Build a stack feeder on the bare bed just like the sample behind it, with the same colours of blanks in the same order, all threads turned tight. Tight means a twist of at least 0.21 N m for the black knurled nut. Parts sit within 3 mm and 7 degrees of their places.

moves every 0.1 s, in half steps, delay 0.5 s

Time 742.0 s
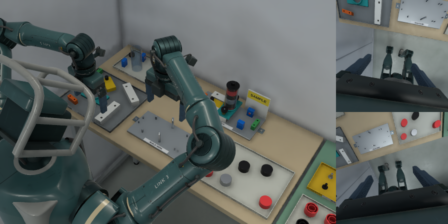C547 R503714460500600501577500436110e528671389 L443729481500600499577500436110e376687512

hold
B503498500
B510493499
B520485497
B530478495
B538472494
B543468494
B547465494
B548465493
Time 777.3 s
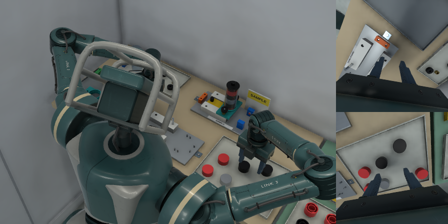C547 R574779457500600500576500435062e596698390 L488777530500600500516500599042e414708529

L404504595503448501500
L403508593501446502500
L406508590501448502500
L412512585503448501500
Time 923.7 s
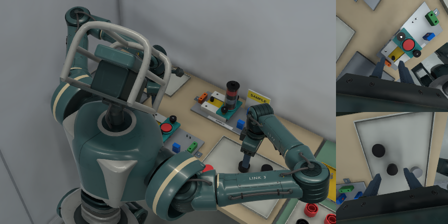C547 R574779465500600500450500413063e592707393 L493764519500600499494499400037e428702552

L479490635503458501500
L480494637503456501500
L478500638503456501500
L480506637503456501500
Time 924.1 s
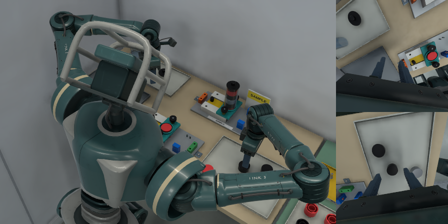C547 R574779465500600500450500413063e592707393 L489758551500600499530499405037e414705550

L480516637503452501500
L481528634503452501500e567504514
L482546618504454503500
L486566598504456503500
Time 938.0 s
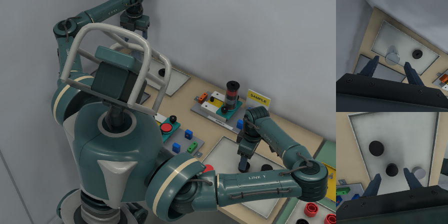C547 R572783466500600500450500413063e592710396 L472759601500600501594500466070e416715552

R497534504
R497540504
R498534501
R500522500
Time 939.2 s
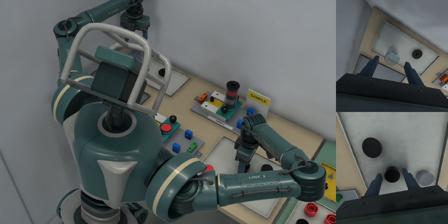C547 R572792467500600500450500413056e592714398 L472760601500600500594500466070e416715552

hold
hold
hold
R500488500
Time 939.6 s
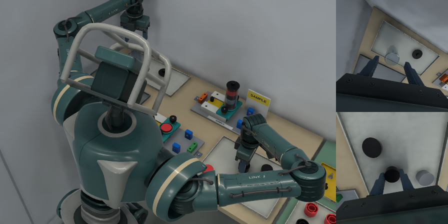C547 R572792467500600500450500413038e592714398 L472760601500600500594500466070e416715552

R496474502
R478460511500492500500
R456454524500480500500e494470529
R424450541500470500500e488464562 L498500501
R399450554500466500500
R387456560500466500500
R382460564501466502500
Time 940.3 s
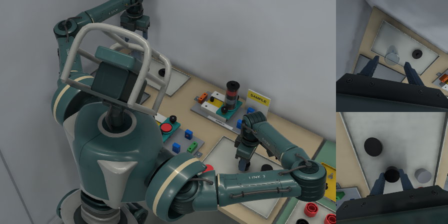C547 R571789467500600500450500413038e592713398 L472760601500600500594500466070e416715552

R382468564501466502500
R379472563500466500500e443480610
R379476563500466500500e434482606
R381480562501464502500e425490601
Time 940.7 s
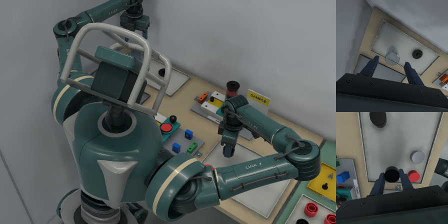C547 R554779476501600500470500405038e590706409 L472760601500600500594500466070e416715552

R392492557501466502500
R408500549501470502500
R431512536501474502500
R454520525500480500500
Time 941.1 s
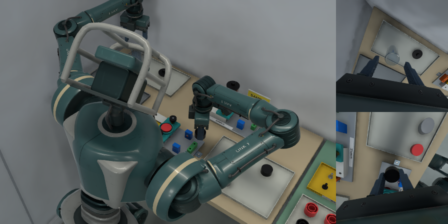C547 R529772489501600500494500400038e581702432 L472760601500600500594500466070e416715552

R479526512502488499500
R494524505
R502516499
R502506499
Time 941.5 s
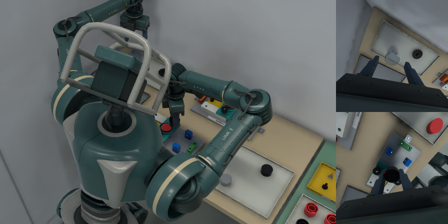C547 R508771500500600499517500402038e566702450 L472760601500600500594500466070e416715552

hold
R501502502
hold
hold
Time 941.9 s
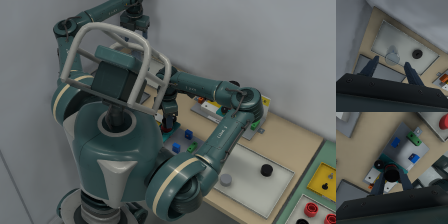C547 R503775502500600500525500403038e561705456 L472760601500600500594500466070e416715552

hold
R498500501
R494502505
R492502506501502502500
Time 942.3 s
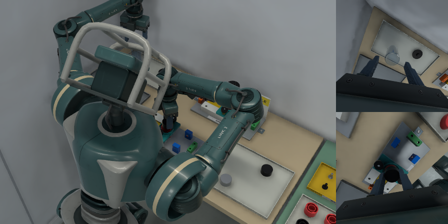C547 R504776502500600500525500403038e561705456 L472760601500600500594500466070e416715552

R494506505
R499508503
R500512500
R500512500
R500512500
R500510500
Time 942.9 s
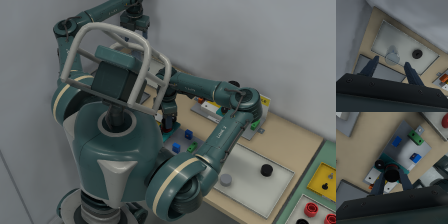C547 R503776503500600500524500403038e560706456 L472760601500600500594500466070e416715552

hold
hold
R500500500
hold
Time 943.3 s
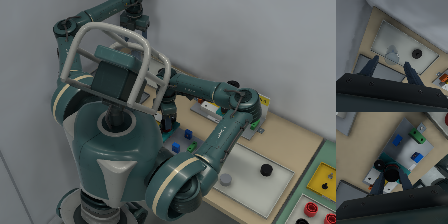C547 R502779503499600501524501403038e560707457 L472760601500600500594500466070e416715552

hold
hold
R500500500500500500511
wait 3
R500496500
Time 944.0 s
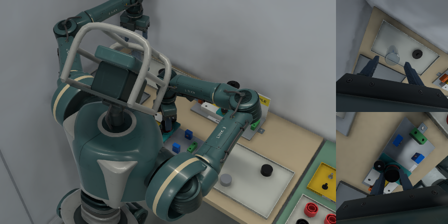C547 R502779503499600501524501403038e560708457 L472760601500600500594500466070e416715552

R500484500
R501472497
R507462492
R521462479500498500503
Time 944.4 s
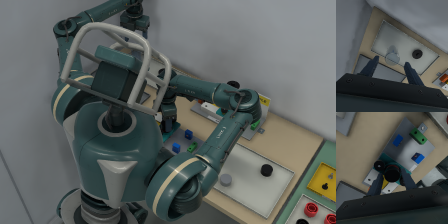C547 R502779503499600501524501403049e560708457 L472760601500600500594500466070e416715552

R543470457500496500500
R568482434498496501505
R586492416498496501500
R593500408498496501503
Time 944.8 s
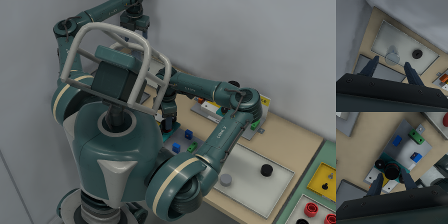C547 R503774503499600501524501403049e561705456 L472760601500600500594500466070e416715552

R597508402499494498500
R597514402497494499500e567506376
R596520404498496501500e554510369
R593524408498496501503
